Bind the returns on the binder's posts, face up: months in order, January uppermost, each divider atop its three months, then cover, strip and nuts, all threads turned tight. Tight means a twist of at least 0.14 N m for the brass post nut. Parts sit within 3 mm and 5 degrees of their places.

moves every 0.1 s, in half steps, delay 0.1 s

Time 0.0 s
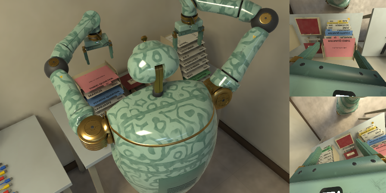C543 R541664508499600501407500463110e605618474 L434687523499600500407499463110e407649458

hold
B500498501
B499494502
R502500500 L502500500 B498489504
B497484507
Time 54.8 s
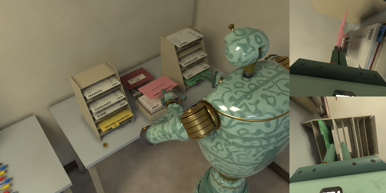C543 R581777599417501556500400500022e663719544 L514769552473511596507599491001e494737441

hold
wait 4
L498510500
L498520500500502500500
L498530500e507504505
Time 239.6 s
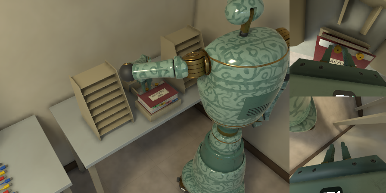C543 R662862566482585550470447579022e692749558 L488781569500600500566500575034e471695506

L500500500500388500500
L500498500500386500500
L502498500498386500500
L500500500498386500500
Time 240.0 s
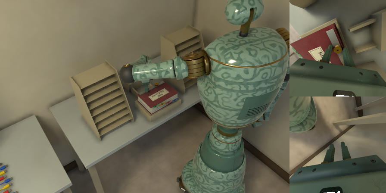C543 R662862566482585550470447579022e693749559 L488781569500600500489500599034e471697505

L500500500498386500500
L500500498500394500500e501506496
L502500498500432500500
L502500500500474500500
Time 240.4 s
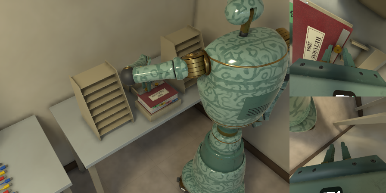C543 R662862566482585550470447579022e692749558 L487781569500600500421500561034e472699504

hold
hold
L500498500
hold
L500500500
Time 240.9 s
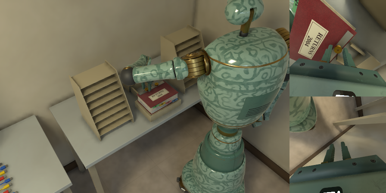C543 R662862566482585550470447579022e692749558 L488781569500600500414500552034e472699504

hold
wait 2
L500500500500542500479
L500500500500584500500
L500500500500604500500
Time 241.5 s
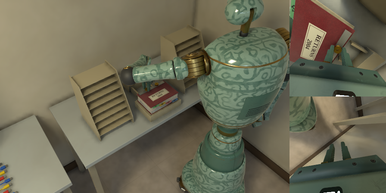C543 R662862566482585550470447579022e692749558 L488781569500600500426500567024e472699504

L500500500502606500500
L500500500502606500500
L500500500502606500500
L500500500502608500500e497484507
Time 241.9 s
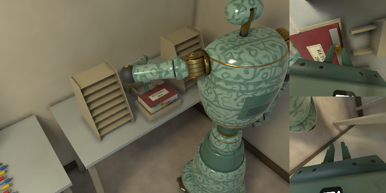C543 R662862566482585550470447579022e692749558 L488781569500600500493500600024e471697505

L500500500502606500500
L500498500502606500500
L500498500502606500500
L500498500502606500500
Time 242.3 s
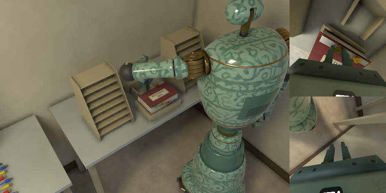C543 R662862566482585550470447579022e693749558 L488781569500600500557500582024e471695506

L500498500502606500500
L500498500502606500500
L500498500502606500500
L500498500502606500500e500484508
